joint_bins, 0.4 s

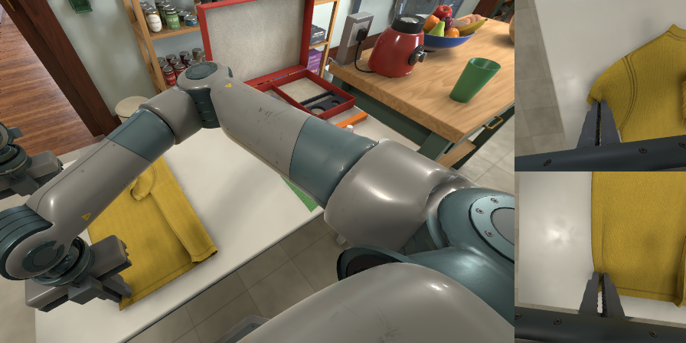R joints 86 -3 -97 114 -96 85 -63, 376 128 15, 0 -1 -100, 0 -100 1, 8. L joints 86 35 -94 89 87 -84 54, 666 204 17, 0 0 -100, 0 -100 0, 4. Torso joints 626. Base. Camera 120 -41 548, 54 -36 -76, -55 -83 0

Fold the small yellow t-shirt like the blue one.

128 141 135 143 121 120 131 5 141 115 127 128 129 108 141 5 128 128 128 128
